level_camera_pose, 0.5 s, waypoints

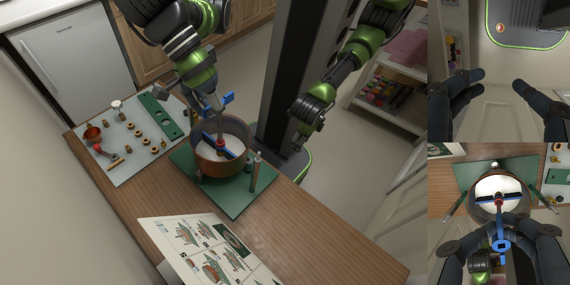R -29 351 353, 13 98 13, -69 -1 73, 3, tips 0 -9 145, 12 11 146, -12 11 146. L 295 702 517, 0 100 0, 72 0 69, 36, tips 0 27 146, 12 -26 147, -12 -26 147. Base. Camera 1429, -3 80 60, 100 4 0
R493588338513598513431499573003t500500500i500500500m500500500 L574676379500600500572500569036t500500500i500500500m500500500 B500500500

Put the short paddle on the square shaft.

R493592338509598519428493569000t500512495i500488495m500488495 Lt500501500
